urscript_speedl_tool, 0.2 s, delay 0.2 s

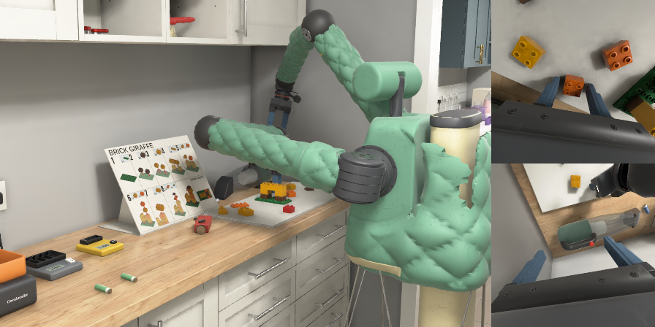R 134 317 2628, -17 98 -6, -52 -14 -84, 110. L 129 544 2449, 0 100 0, -26 0 -96, 50. Camera 576, 0 18 98, 100 0 0

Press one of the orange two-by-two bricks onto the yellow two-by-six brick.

speedl(in_tool([0.000, 0.000, 0.000, 0.00, 0.00, 0.00]), a=5) # right
rq_move(0) # right
speedl(in_tool([0.000, 0.000, 0.000, 0.00, 0.00, 0.00]), a=5) # left
rq_move(201) # left
